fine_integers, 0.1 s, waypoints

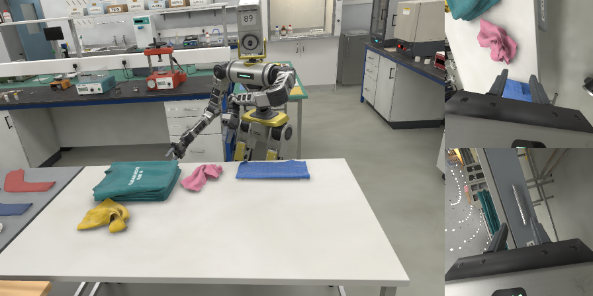R 509 -277 750, 95 20 -24, -24 -5 -97, 48. L 403 94 920, 56 13 -82, -80 -18 -57, 45. Base. Camera 1481 1118 1571, -65 -63 -42, -67 74 -8
50871,-27681,74961,-14925,12099,-9424,4756,40282,9441,92020,-20435,16359,-5122,4480,0,0,0

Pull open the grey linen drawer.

51343,-27804,73154,-14296,11598,-9868,4932,40306,9465,92005,-20407,16302,-5249,4480,-7,1,0
